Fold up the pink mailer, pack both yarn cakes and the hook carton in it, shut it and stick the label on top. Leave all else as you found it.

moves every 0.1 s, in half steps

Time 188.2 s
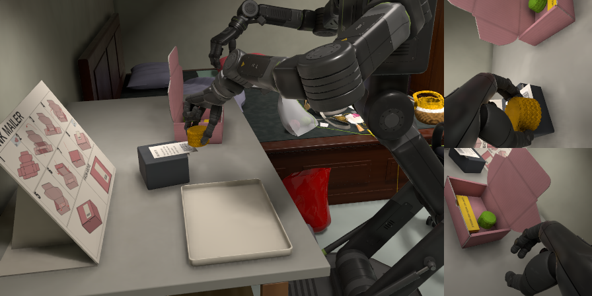C524 R499593651486598489423482439029t515525624i524569625m507568625r490540566l479539559e598562683 L482607518464591481552503415046t515485624i523423625m507425625r490459559l479459554e545551434

L481498611500524500500
L481498611502524500500t499494500i500503500
L481498611502524500500
L481498611502524500500
L481496609500524500500
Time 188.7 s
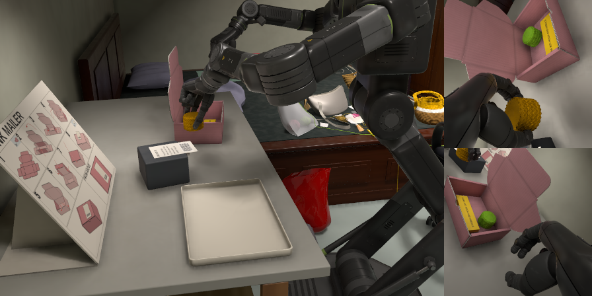C524 R499593652486598489423482439029t515525624i524569625m507568625r490540566l479539559e598562683 L477607546461592489534503406046t514485625i523423625m507425625r490459559l479459554e529554453

L481498609500524502500
L481498611502526501500e454492591
L481498609502524500500
L481496609500524500500
L481498611500524502500
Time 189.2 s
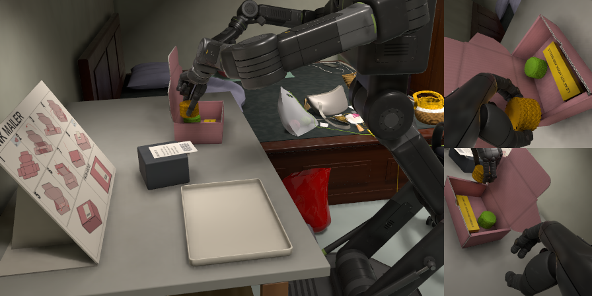C524 R499593652486598489423482439029t515525624i524569625m507568625r490540566l479539559e598563683 L472607575460592497513502401046t514485625i523423625m507425625r490459559l479459554e519552476

L484498605502522501500
L490496568502514501500
hold
hold
hold
